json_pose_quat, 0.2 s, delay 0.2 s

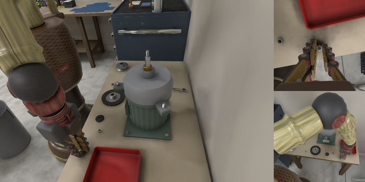R 575 -239 745, 0 0 -100, 28 -96 0, 12. Camera 881 -316 1191, -45 60 -66, 83 55 -6
{"arm": {"position": [0.575, -0.239, 0.745], "rotation": [0.000, -0.990, -0.139, -0.001], "gripper": 0.012}}

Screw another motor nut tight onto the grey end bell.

{"arm": {"position": [0.610, -0.206, 0.812], "rotation": [0.000, -1.000, -0.022, -0.002], "gripper": 0.009}}
